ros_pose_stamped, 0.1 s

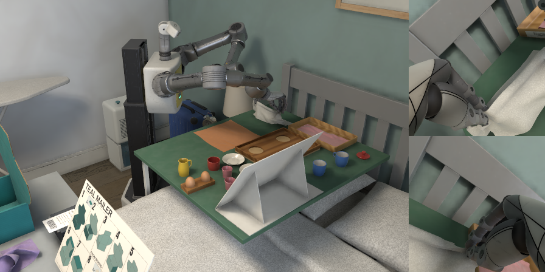R 679 -149 105, 29 16 -94, 82 46 34, 0, tips 18 47 133, 25 57 135, 7 59 135, -11 52 131. L 567 7 90, 10 5 -99, -91 -39 -11, 0, tips 17 -43 136, 25 -55 136, 6 -54 137, -11 -52 132. Base. Camera 449 -2114 978, -8 88 -47, 100 8 -1
right_pose: {position: {x: 0.6786, y: -0.1491, z: 0.1045}, orientation: {x: 0.500, y: 0.849, z: 0.146, w: 0.088}}
right_gripper: {position: 0.0000}
right_thumb: {thumb_x: 0.0181, thumb_y: 0.0473, thumb_z: 0.1329}
right_index: {index_x: 0.0253, index_y: 0.0566, index_z: 0.1352}
right_middle: {middle_x: 0.0067, middle_y: 0.0587, middle_z: 0.1352}
right_ring: {ring_x: -0.0114, ring_y: 0.0520, ring_z: 0.1310}
left_pose: {position: {x: 0.5668, y: 0.0066, z: 0.0899}, orientation: {x: -0.835, y: 0.548, z: -0.027, w: 0.046}}
left_gripper: {position: 0.0000}
left_thumb: {thumb_x: 0.0172, thumb_y: -0.0434, thumb_z: 0.1360}
left_index: {index_x: 0.0252, index_y: -0.0551, index_z: 0.1360}
left_middle: {middle_x: 0.0060, middle_y: -0.0544, middle_z: 0.1367}
left_ring: {ring_x: -0.0114, ring_y: -0.0518, ring_z: 0.1316}
base: {forward: 0.0000, left: 0.0000, turn_left: 0.000}

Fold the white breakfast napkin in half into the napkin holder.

right_pose: {position: {x: 0.6678, y: -0.1567, z: 0.0914}, orientation: {x: 0.504, y: 0.848, z: 0.140, w: 0.081}}
right_thumb: {thumb_x: 0.0191, thumb_y: 0.0563, thumb_z: 0.1292}
right_index: {index_x: 0.0233, index_y: 0.0503, index_z: 0.1331}
right_middle: {middle_x: 0.0065, middle_y: 0.0553, middle_z: 0.1340}
right_ring: {ring_x: -0.0114, ring_y: 0.0519, ring_z: 0.1310}
left_pose: {position: {x: 0.5588, y: 0.0003, z: 0.0800}, orientation: {x: -0.830, y: 0.555, z: -0.025, w: 0.043}}
left_thumb: {thumb_x: 0.0192, thumb_y: -0.0626, thumb_z: 0.1301}
left_index: {index_x: 0.0230, index_y: -0.0447, index_z: 0.1321}
left_middle: {middle_x: 0.0060, middle_y: -0.0487, middle_z: 0.1336}
left_ring: {ring_x: -0.0114, ring_y: -0.0523, ring_z: 0.1316}
